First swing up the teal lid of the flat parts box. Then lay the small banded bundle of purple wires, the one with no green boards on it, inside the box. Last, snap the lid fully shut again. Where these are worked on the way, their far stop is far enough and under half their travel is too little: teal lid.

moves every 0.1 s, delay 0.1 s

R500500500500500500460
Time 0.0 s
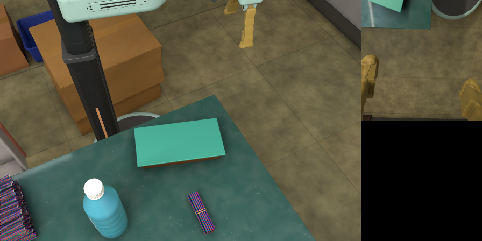C557 R532635402500600500477500597100e499540417

R499500498497502501460
R498499496493506503460
R494499491489510504500
R490499484485514505460
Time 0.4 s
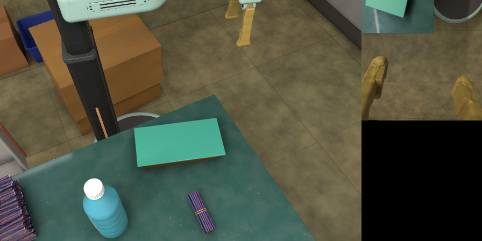C557 R532634400497600493483506598068e500540417

R487499479482515506466
R487499477480515506500
R487499477479515505500
R487500478478515504500
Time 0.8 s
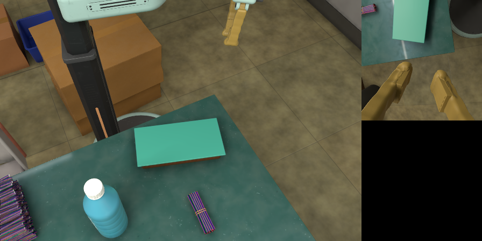C557 R526634392486594470502531595026e501541420

R486500480477515504500
R485500481477514503500
R485500483477513501500
R484500485478512500500
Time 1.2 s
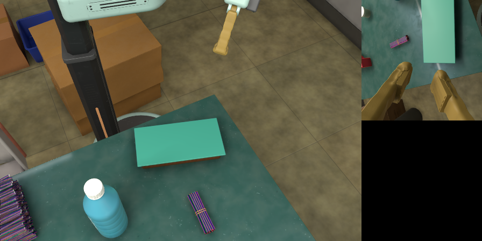C557 R520634383473579446518560578026e507545421

R487501489481510500500
R492502493485508499500
R497502497490505499500
hold
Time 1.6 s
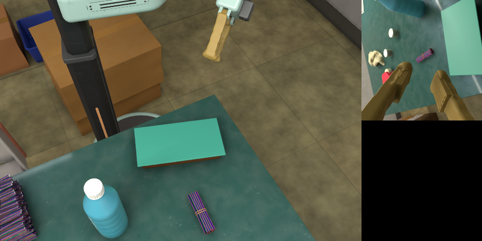C557 R516635379466564431528577558026e513551423

hold
R500500500500500500500
hold
R500501500
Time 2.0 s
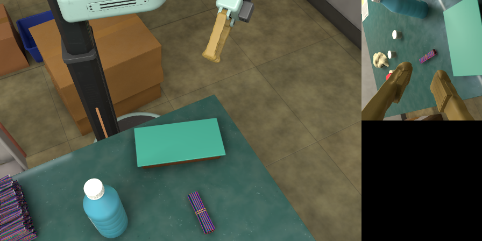C557 R516635379465563430528578556026e514552423

R500504500e500503500
R500508500e500508500
R500514500e500514500
R500519500e500519500
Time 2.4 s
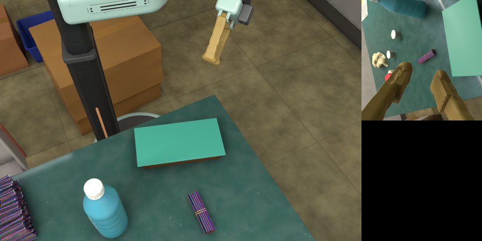C557 R516637379465563430528578556026e514554423

R500524500e501524500
R500527500e502526500
R500526500e502525500
R500523500e501522500
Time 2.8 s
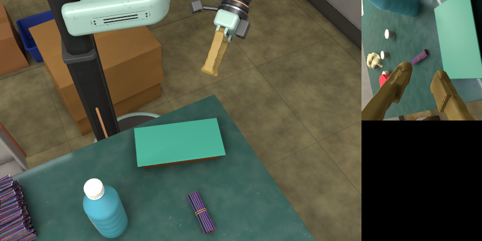C557 R516648379465563430528578556026e515564423

R500520500e500520500
R500518500e499519500
R500519500e499520500
R500522500e500522500
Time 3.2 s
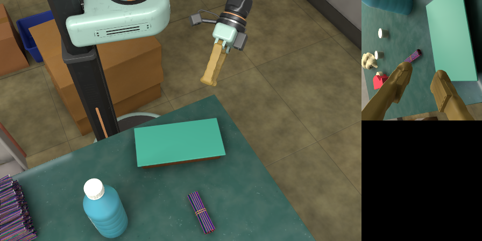C557 R516656379465563430528578556026e515573423

R500523500e500522500
R500522500e500522500
R500521500e500521500
R500519500e499520500
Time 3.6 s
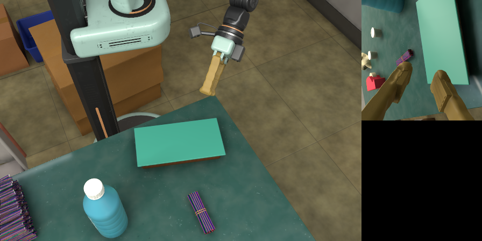C557 R516666379465563430528578556026e515582423

R500521500e500521500
R500522500e500522500
R500522500e500522500
R500521500e499521500
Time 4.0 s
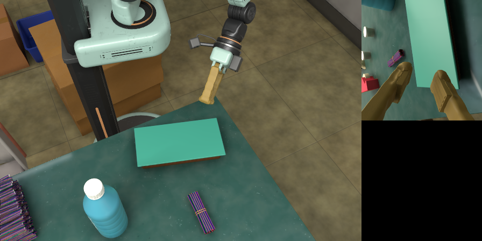C557 R516675379465563430528578556026e515591423

R500520500e499521500
R500518500e498519500
R500513500e497514501
R500507500
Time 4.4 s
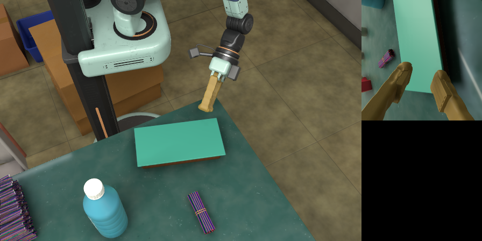C557 R516683379465563430528578556026e514600423

hold
hold
hold
hold
R499508503499500501500
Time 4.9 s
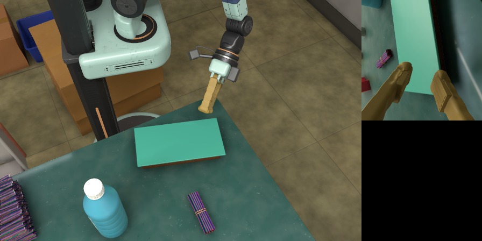C557 R516684379465563430528578556026e514601423

R498516506498500501500
R498519505497500501500
R499517502497501501500
R499513497498501501500
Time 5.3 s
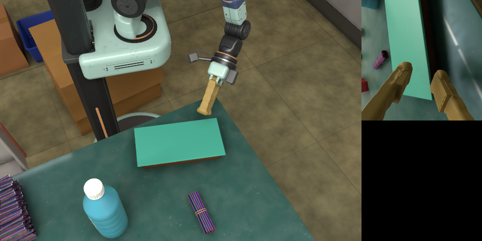C557 R515689381464560429527580554026e517606425

R500509491
R501505489
R501501490
R501496494501499502500
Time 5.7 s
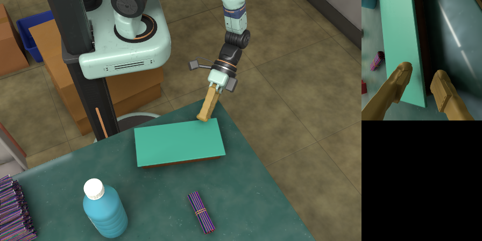C557 R515693378463558428527581552026e519611423

R501492498503497503500
R500485498507495504500
R500478496510492506500
R502472489514489506500
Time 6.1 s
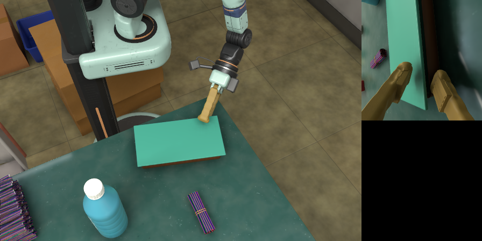C557 R516690376463561430522579557026e517607421

R503468482516487506500
R503466476518485503500
R504469473519485500500
R505475470519487496500
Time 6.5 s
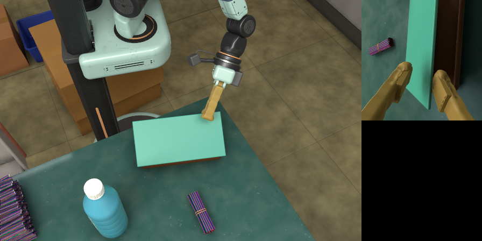C557 R517677370471574439504565576026e505593417

R505483467519490493500
R506491464519492491500
R506497463518494489500
R506502465517498489500
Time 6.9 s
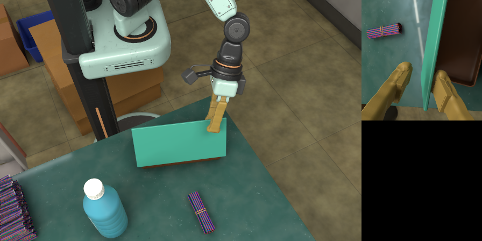C557 R519669356486591460497540592026e494589408

R505506469516501489500
R505507478512502492500
R503506486508502495500
R502503494
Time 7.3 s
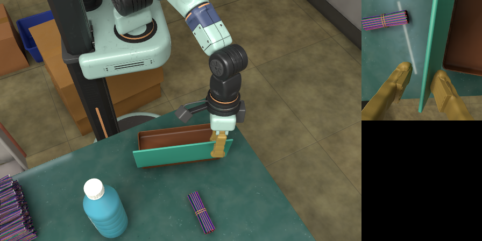C557 R521670343500598482501518598026e493598395

R501501498501500499500
hold
hold
R500486495500500500540
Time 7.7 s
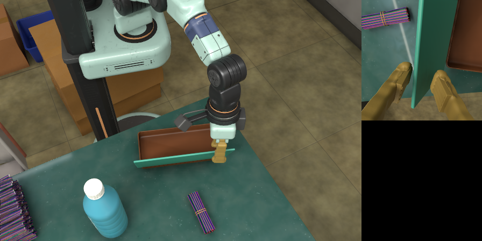C557 R521671342503599485502514599026e493601392

R501471488499501499540
R499466478497502491540
R496472469495505483540
R490490459496509479523
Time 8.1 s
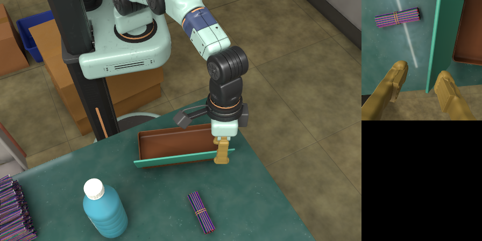C557 R522662337507598484504516599047e492602391

R485513453498512478500
R484536457499515480500
R486550468501517484500
R490555480502518487500
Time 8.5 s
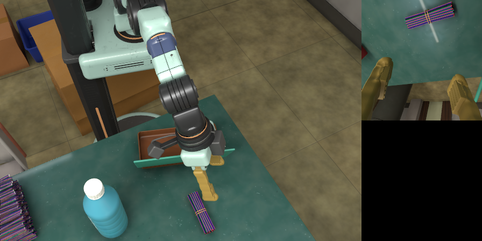C557 R517665319533592477525515596070e483610382

R493553488503519489500
R496540494503517492500
R499525498502513495500
R501512500501507497500
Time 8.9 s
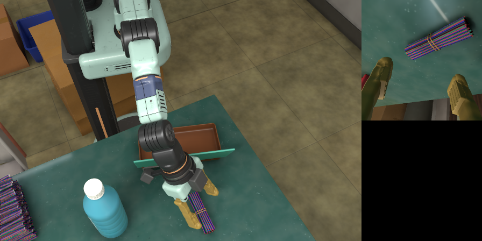C557 R513685313541587472550504587070e479619378

hold
hold
hold
R502510499
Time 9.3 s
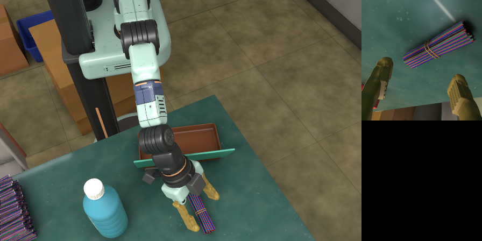C557 R513688313542586470555502583070e480620378

R503520498
R503523498
R502518498
R501510499
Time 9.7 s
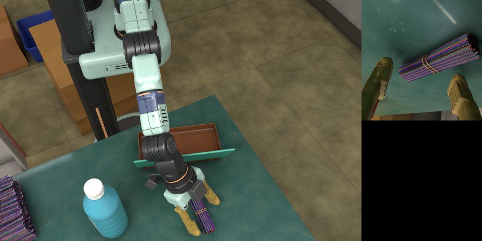C557 R515696312542586470555502583070e480626377

hold
hold
R500500500500501500460
R500500500500500500460
R500500500500500500460
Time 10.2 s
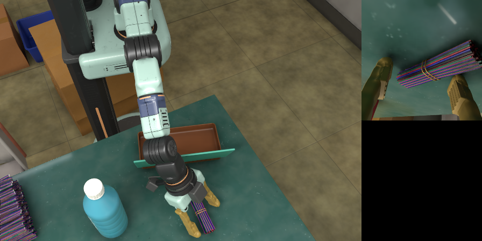C557 R515698312542586470556502583070e480628376

R500500500
R500500500500500500460
R500500500500500500472
hold
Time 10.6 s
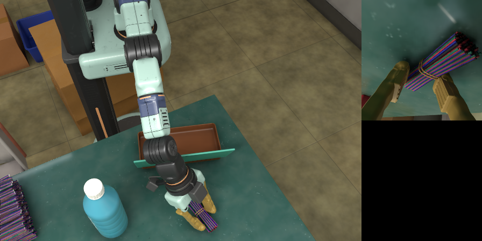C557 R515697312542586470555502583032e480628376

R500501500
hold
hold
R500490500500496501500
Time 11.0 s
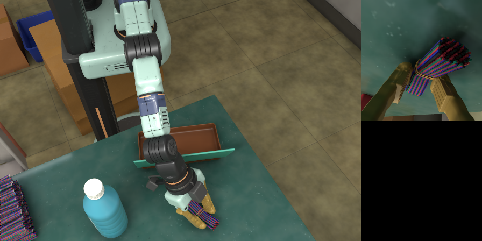C557 R515697312542586470556502583026e480628376

R500476502499492501500
R500459505498487501500
R501449510498483501500
R501444517498482501500
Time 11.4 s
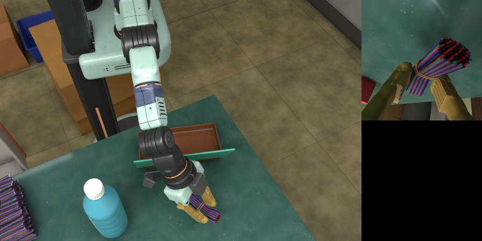C557 R515685314544586474544505590026e480622377

R500445524499484500500
R498450533500485500500
R496458541500485501500
R495471550500485501500
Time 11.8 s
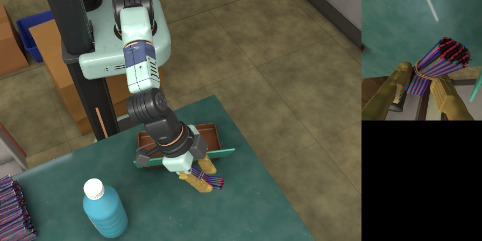C557 R514663324548586482522507597026e477606383

R495486556501486501500
R496507556502487500500
R497525553503488500500
R498539544503490500500
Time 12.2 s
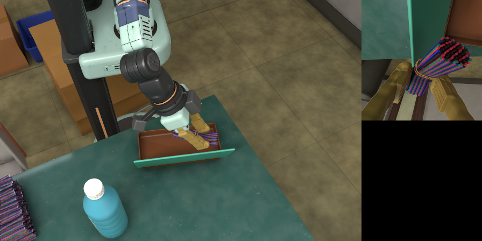C557 R512660347550586492504508600026e475590396

R499547536503492501500
R500550526502494501500
R501547518502495500500
R501538510502496500500
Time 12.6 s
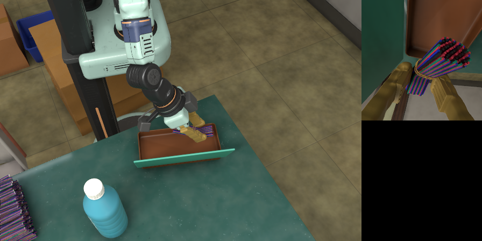C557 R512680360551586500493504600026e475590395

R501527505502497500500
R500514502
hold
hold
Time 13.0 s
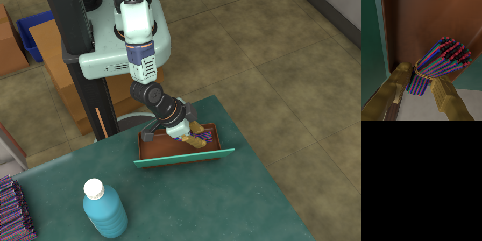C557 R512690362551586504489502599026e477597389

hold
R500500500
R500504500
R500512500
R500516500
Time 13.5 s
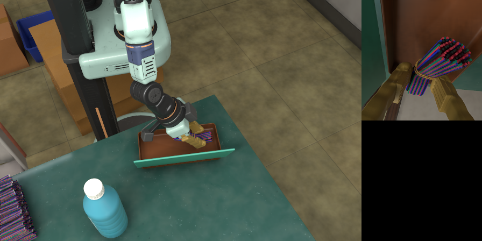C557 R512690362551586504489502599026e477597388

R500515500
R500510500
R500505500
hold
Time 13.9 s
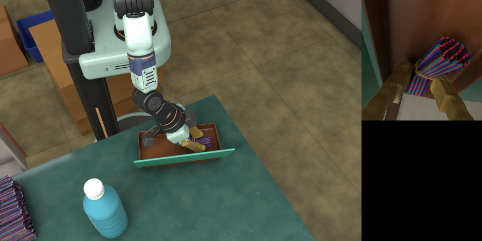C557 R512696362551586504489502599026e477601385

hold
R500500500500500500500
hold
hold
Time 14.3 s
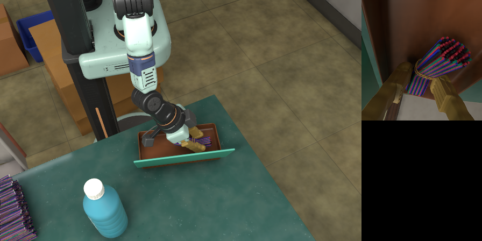C557 R512696362552586504489502599026e477602385

hold
R500500500500500500515
hold
hold
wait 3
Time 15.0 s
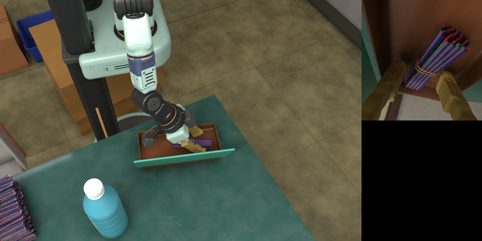C557 R512696362552586504489502599041e477602385

hold
hold
R500489500500500501500
R500477499500500502500
R499465495497498507500
